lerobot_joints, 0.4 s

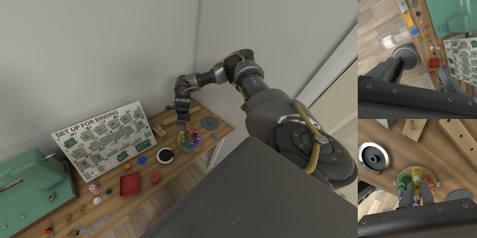R joints 88 49 -115 97 -64 -4 -87, 496 -384 125, 0 0 -100, 70 -71 0, 19. L joints 151 40 -122 131 -69 40 -133, 380 280 482, 0 0 -100, 78 -62 0, 110. Torso joints 810. Base. Camera 112 -50 745, 53 -43 -73, -63 -78 0
{"right_j1.pos": 88.5, "right_j2.pos": 48.6, "right_j3.pos": -115.2, "right_j4.pos": 96.7, "right_j5.pos": -63.7, "right_j6.pos": -4.1, "right_j7.pos": -87.4, "right_grip.pos": 17, "left_j1.pos": 150.6, "left_j2.pos": 40.3, "left_j3.pos": -122.4, "left_j4.pos": 130.9, "left_j5.pos": -69.0, "left_j6.pos": 39.9, "left_j7.pos": -133.3, "left_grip.pos": 100, "t1.pos": 809.9, "forward.pos": 0.0, "left.pos": 0.0, "turn_left.pos": 0.0}

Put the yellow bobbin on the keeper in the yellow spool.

{"right_j1.pos": 88.0, "right_j2.pos": 48.6, "right_j3.pos": -115.2, "right_j4.pos": 96.7, "right_j5.pos": -63.3, "right_j6.pos": -4.4, "right_j7.pos": -87.2, "right_grip.pos": 9, "left_j1.pos": 150.6, "left_j2.pos": 40.3, "left_j3.pos": -122.4, "left_j4.pos": 130.9, "left_j5.pos": -69.0, "left_j6.pos": 39.9, "left_j7.pos": -133.3, "left_grip.pos": 100, "t1.pos": 809.9, "forward.pos": 0.0, "left.pos": 0.0, "turn_left.pos": 0.0}
